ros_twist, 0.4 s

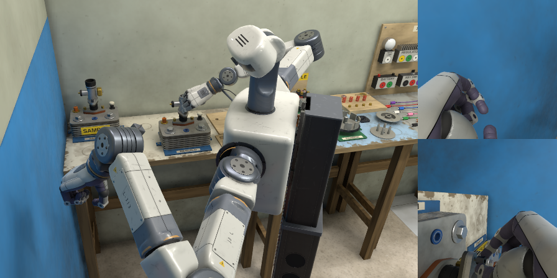R 385 -409 166, 65 -28 -71, 41 91 1, 0, tips 15 37 124, 16 59 125, 7 45 65, -10 42 58, -21 40 53. L 375 352 293, 0 0 -100, -100 9 0, 7, tips 18 -31 107, 18 -63 108, 6 -43 74, -10 -40 66, -21 -39 60. Base. Camera -32 934 879, 20 -83 -52, -97 -25 3

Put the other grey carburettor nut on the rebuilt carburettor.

right_twist: {linear: {x: -0.001, y: -0.001, z: -0.007}, angular: {x: -0.01, y: 0.02, z: 0.00}}
right_gripper: {position: 0.000}
right_thumb: {thumb_x: -0.003, thumb_y: -0.003, thumb_z: 0.002}
right_index: {index_x: 0.000, index_y: 0.000, index_z: 0.000}
right_middle: {middle_x: 0.000, middle_y: 0.000, middle_z: 0.003}
right_ring: {ring_x: 0.000, ring_y: -0.001, ring_z: 0.004}
right_little: {little_x: 0.000, little_y: 0.000, little_z: 0.000}
left_twist: {linear: {x: 0.000, y: 0.000, z: 0.000}, angular: {x: 0.00, y: 0.00, z: 0.00}}
left_gripper: {position: 0.007}
left_thumb: {thumb_x: 0.000, thumb_y: 0.000, thumb_z: 0.000}
left_index: {index_x: 0.000, index_y: 0.000, index_z: 0.000}
left_middle: {middle_x: 0.000, middle_y: 0.000, middle_z: 0.000}
left_ring: {ring_x: 0.000, ring_y: 0.000, ring_z: 0.000}
left_little: {little_x: 0.000, little_y: 0.000, little_z: 0.000}
cmd_vel: {linear: {x: 0.000, y: 0.000}, angular: {z: 0.000}}
